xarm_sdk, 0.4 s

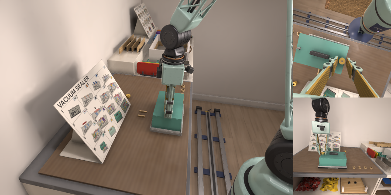R 434 -244 137, 0 0 -100, -16 99 0, 37. Base. Camera 383 480 674, 17 -82 -55, -98 -22 2
arm.set_servo_cartesian([433.8, -243.9, 136.8, 179.8, 0.0, -170.7])
arm.set_gripper_position(178)
base.move(0.0, 0.0, 0.0)

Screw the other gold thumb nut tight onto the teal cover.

arm.set_servo_cartesian([443.9, -253.2, 165.8, 179.9, 0.1, -162.9])
arm.set_gripper_position(212)
base.move(0.0, -0.1, 0.0)
